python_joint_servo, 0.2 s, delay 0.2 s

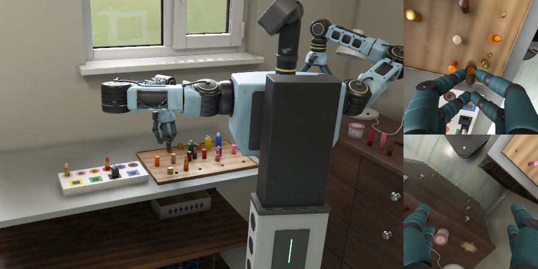R joints 120 58 -94 107 112 -105 -3, 422 -240 1121, 0 0 -100, 57 82 0, 112, tips 19 -66 131, 19 66 131, -19 66 131, -19 -66 131. L joints 108 91 -115 126 86 -85 67, 360 355 917, 0 0 -100, -86 -51 0, 8, tips 19 12 130, 19 -12 131, -19 -5 129, -19 5 129. Torso joints 683. Base. Camera -1201 407 1552, 92 -12 -36, -11 -99 3
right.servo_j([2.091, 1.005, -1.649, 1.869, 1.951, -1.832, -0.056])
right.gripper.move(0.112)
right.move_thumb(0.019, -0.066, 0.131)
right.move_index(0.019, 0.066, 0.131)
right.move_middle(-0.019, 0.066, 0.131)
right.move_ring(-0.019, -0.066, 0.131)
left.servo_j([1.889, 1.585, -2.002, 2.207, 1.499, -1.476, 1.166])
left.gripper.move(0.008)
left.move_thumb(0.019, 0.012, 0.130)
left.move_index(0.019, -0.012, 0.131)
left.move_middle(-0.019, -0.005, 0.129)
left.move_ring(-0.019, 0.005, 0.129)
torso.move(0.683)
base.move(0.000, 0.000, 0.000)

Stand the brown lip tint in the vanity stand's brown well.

right.servo_j([2.091, 1.005, -1.649, 1.868, 1.950, -1.832, -0.057])
left.servo_j([1.886, 1.747, -1.912, 2.005, 1.507, -1.569, 0.816])
left.gripper.move(0.000)
left.move_thumb(0.019, -0.004, 0.122)
left.move_index(0.019, 0.015, 0.115)
left.move_middle(-0.019, 0.017, 0.115)
left.move_ring(-0.019, -0.015, 0.116)
